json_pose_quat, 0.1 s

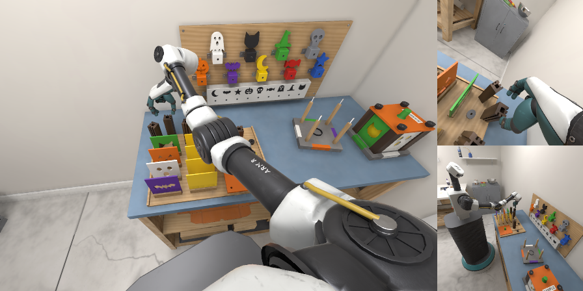R 670 -122 169, 0 0 -100, 44 90 0, 50, tips 15 15 124, 24 79 125, 6 79 125, -10 40 66, -21 39 60. Base. Head -29 49. Camera 80 -40 642, 55 -31 -77, -48 -88 2
{"arm": {"position": [0.670, -0.122, 0.169], "rotation": [0.001, 0.227, 0.974, 0.001], "gripper": 0.050, "thumb": [0.015, 0.015, 0.124], "index": [0.024, 0.079, 0.125], "middle": [0.006, 0.079, 0.125], "ring": [-0.010, 0.040, 0.066], "little": [-0.021, 0.039, 0.060]}, "base": [0.000, 0.000, 0.000], "head": [-0.499, 0.851]}

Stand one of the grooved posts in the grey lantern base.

{"arm": {"position": [0.670, -0.123, 0.158], "rotation": [-0.001, 0.227, 0.974, -0.003], "gripper": 0.040, "thumb": [0.015, 0.020, 0.124], "index": [0.024, 0.074, 0.125], "middle": [0.006, 0.074, 0.125], "little": [-0.020, 0.039, 0.060]}, "head": [-0.500, 0.848]}
